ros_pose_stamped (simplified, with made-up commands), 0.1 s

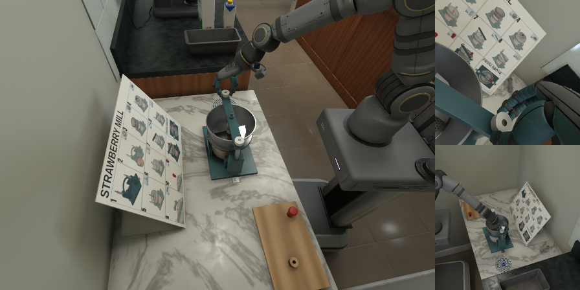R 527 -124 192, -2 0 -100, 100 -7 -2, 20, tips 12 22 104, 21 54 106, 5 54 105. Base. Camera 566 455 666, -2 -60 -80, -100 0 3
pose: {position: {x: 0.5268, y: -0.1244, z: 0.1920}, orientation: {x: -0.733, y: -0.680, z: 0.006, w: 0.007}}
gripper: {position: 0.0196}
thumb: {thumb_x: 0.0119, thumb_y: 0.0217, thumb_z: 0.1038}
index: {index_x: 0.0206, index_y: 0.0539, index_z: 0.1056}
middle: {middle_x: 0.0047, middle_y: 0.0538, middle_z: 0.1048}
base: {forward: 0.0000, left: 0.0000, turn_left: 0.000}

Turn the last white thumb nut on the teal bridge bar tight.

pose: {position: {x: 0.5268, y: -0.1241, z: 0.1908}, orientation: {x: -0.874, y: -0.486, z: 0.002, w: 0.004}}
gripper: {position: 0.0048}
thumb: {thumb_x: 0.0147, thumb_y: 0.0358, thumb_z: 0.1001}
index: {index_x: 0.0190, index_y: 0.0446, index_z: 0.1030}
middle: {middle_x: 0.0046, middle_y: 0.0467, middle_z: 0.1024}
base: {forward: -0.0002, left: 0.0000, turn_left: 0.000}
